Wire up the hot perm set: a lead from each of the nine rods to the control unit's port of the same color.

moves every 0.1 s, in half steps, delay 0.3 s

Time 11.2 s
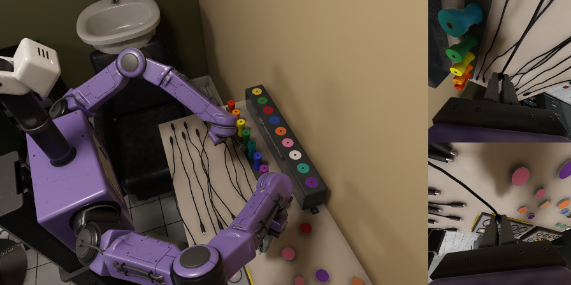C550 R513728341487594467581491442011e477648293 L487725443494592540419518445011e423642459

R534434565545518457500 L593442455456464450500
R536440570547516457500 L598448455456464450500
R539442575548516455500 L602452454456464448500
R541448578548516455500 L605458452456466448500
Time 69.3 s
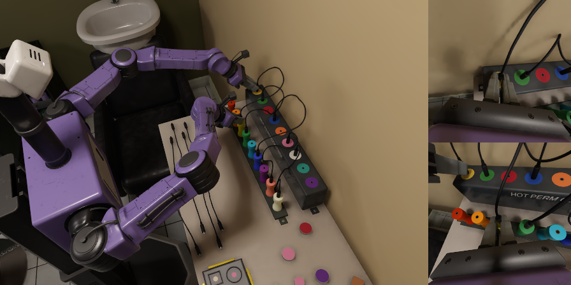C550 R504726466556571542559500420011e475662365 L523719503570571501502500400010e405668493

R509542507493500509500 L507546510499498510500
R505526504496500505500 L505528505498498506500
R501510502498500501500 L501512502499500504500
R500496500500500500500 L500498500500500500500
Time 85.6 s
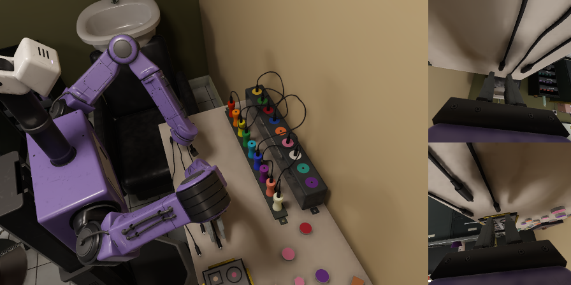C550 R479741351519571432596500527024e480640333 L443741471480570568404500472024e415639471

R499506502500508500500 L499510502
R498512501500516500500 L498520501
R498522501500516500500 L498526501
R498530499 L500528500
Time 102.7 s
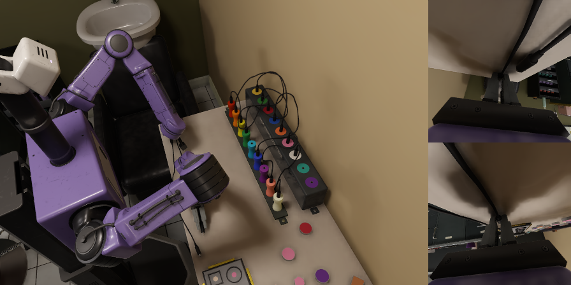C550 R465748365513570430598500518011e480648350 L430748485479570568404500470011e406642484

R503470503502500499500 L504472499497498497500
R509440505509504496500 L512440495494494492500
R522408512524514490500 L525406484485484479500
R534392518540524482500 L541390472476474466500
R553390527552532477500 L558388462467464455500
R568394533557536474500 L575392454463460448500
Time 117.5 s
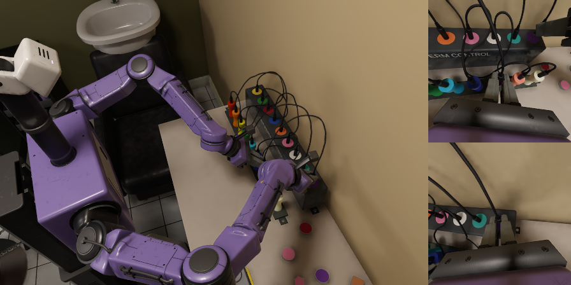C550 R556716388560571537552500415011e482655298 L520721409570571502502500400011e426657465

hold
R500504500503500503500 L498504501
R502510501505500504500 L498508501
R504520501505500505500 L499518502
R504530501503500505500 L501528502499500502500
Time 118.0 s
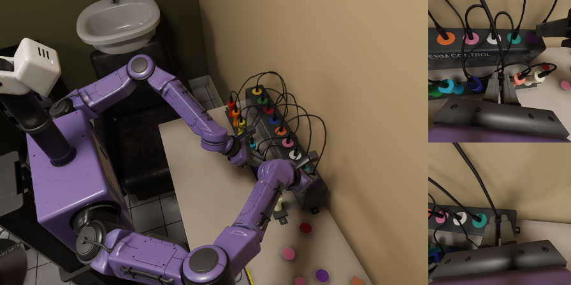C550 R556716388560571537552500415011e482655298 L521721409570571502502500400011e426657465

R506542500498500508500 L506540502500500506500
R506552500495500509500 L508548502499500510500
R509564498495500511500 L510556503499500512500
R513570499494500513500 L512562503500500515500
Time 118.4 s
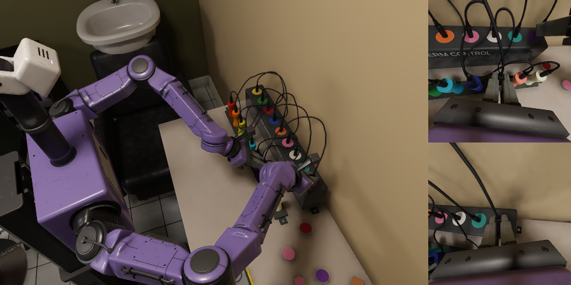C550 R557718388559571538552503415011e482656298 L520723409570571502502500400011e426658465

R513570499 L512558503
R513568499492500514500 L512556503
R513564499
R513558499 L512554503
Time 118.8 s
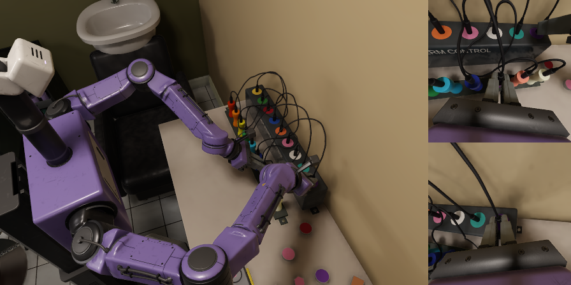C550 R557719388559571539552503415011e483657300 L521726409570571502502500400011e427661464

R508546500495500509500 L508542502499500512500
R504530499496500505500 L504526501500500508500
R502514501499500504500 L502510501499500504500
R498500501500500500500 L498498499500500500500
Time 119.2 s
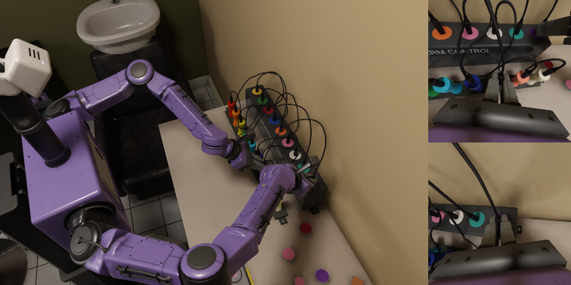C550 R557720388559571539552503415011e483658301 L521726409571571502502500400011e427661464

R498496501 L498494499
hold
hold
hold
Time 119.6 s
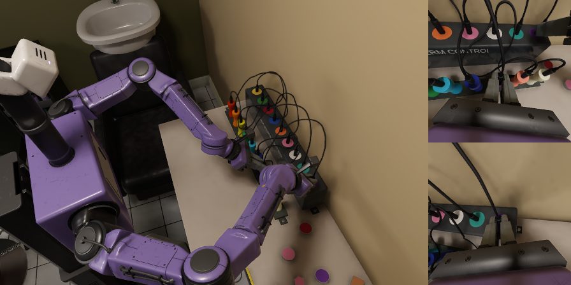C550 R557720388559571539552503415011e482657299 L521726409571570502502500400011e426660465

hold
R498498501500500500515 L498496499501500498515
R498500501 L498498499
hold
R497498497 L496500501
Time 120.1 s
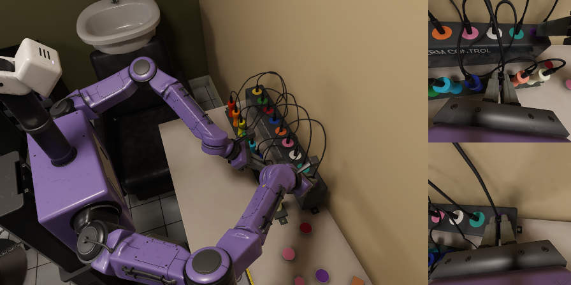C550 R557720388559571539552503415011e482657298 L521726409570571502502500400011e426659465

R483478487 L485486500
R463454475 L466466501
R437424460 L444444499
R417404448 L428430499
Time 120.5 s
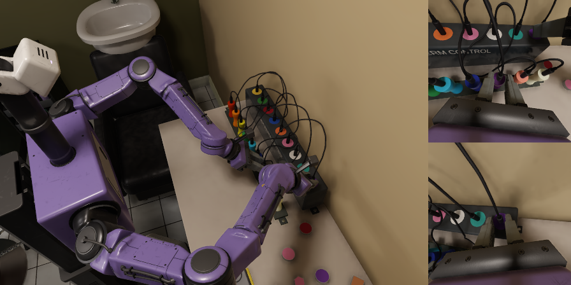C550 R556720388559571539552503415026e482656298 L520725409571570502502500400026e426659466

R405392440 L422420503
R397396436 L423414508
R386414431 L427410515
R379438429 L432410521
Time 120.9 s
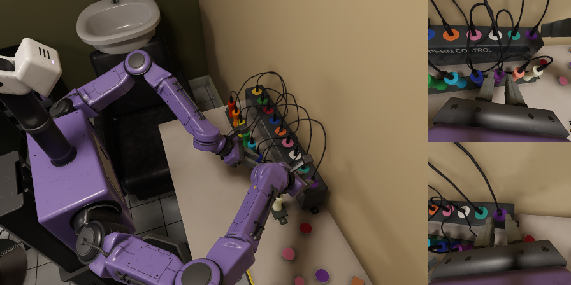C550 R547708382559571539552503415026e475653286 L512717409571570502502500400026e421651470

R378462433 L435416524
R384480439 L442426523
R401492452 L448444517
R423498464 L457462511
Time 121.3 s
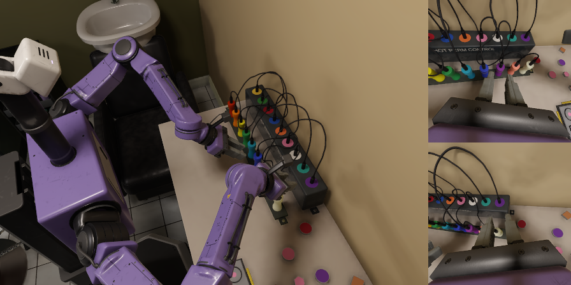C550 R532696373559571539552503415026e466656274 L502704411571570502502500400026e415644475

R450500480 L472480505
R474502489
hold
hold
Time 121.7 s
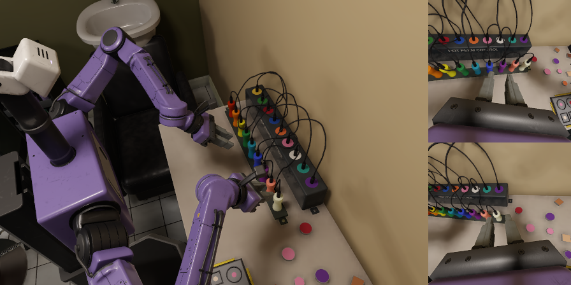C550 R516693364559571539552503415026e457668264 L493694414571570502502500400026e407639480

hold
hold
hold
hold
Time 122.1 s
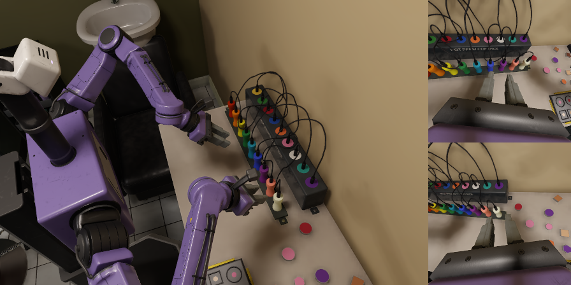C550 R513693363559571539552503415026e455671263 L492693414571570502502500400026e406638480

hold
hold
hold
hold
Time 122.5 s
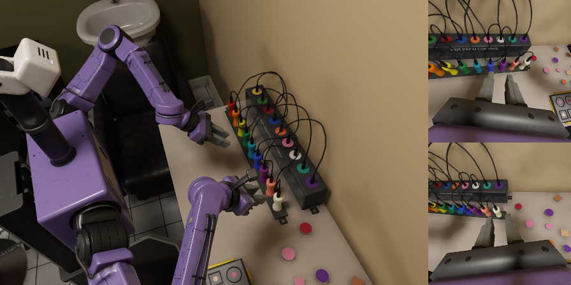C550 R513693363559571539552503415026e455671263 L492693414571570502502500400026e406638480

hold
hold
hold
hold
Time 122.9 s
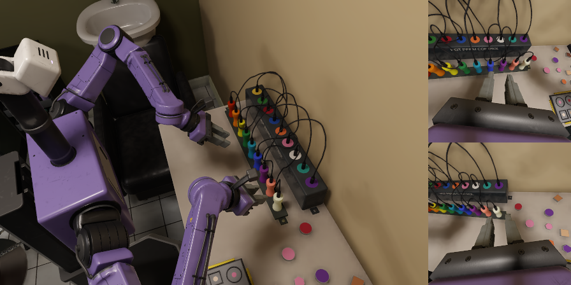C550 R513693363559571539552503415026e455671263 L492693414571570502502500400026e406638480

done
